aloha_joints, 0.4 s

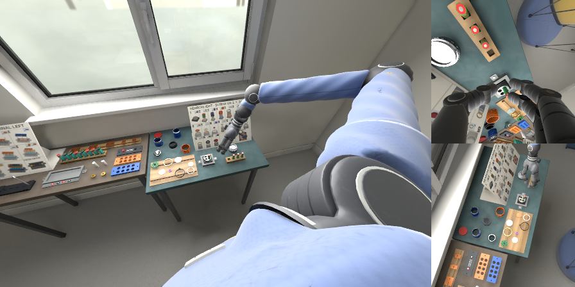R joints 102 81 -119 120 -54 11 3, 571 -412 111, 8 44 -89, -59 74 32, 20, tips 0 -22 177, 15 21 178, -15 20 178. Torso joints 665. Head -35 46. Camera 120 -54 761, 57 -39 -72, -57 -82 0
[1.787, 1.412, -2.080, 2.097, -0.951, 0.193, 0.059, 0.13, 0.000, -0.022, 0.177, 0.015, 0.021, 0.178, -0.015, 0.020, 0.178, 0.665, -0.606, 0.803]

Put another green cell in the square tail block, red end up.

[1.766, 1.523, -2.066, 2.066, -1.008, 0.224, -0.080, 0.14, 0.000, -0.022, 0.177, 0.015, 0.021, 0.178, -0.015, 0.021, 0.178, 0.665, -0.604, 0.803]
